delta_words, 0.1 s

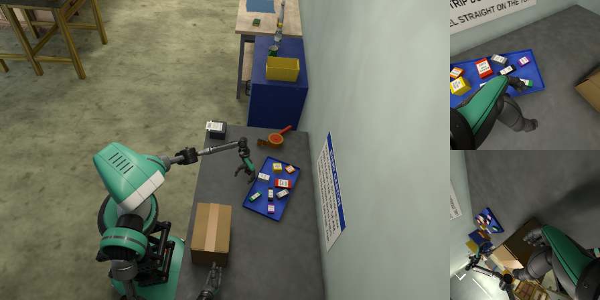R 7 1473 533, 9 -14 99, 28 95 11, 71, tips 15 4 125, 21 90 126, 4 90 125, -12 91 122, -28 93 108. L 152 1532 1090, -43 83 -35, -89 -31 33, 72, tips 15 -3 124, 24 -90 125, 6 -90 125, -10 -40 66, -22 -39 60. Base. Camera 2457, 2 76 65, 100 -3 0

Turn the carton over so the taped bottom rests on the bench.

R left 18 down 38 away 15 tipnear 5 ccw 1 tipleft 7 open 1t500500500i500500500m500499500l500501500 L left 14 near 16 tipnear 3 ccw 6 tipleft 7t500500500i500500500m500500500r500500500l500499500 B500500500
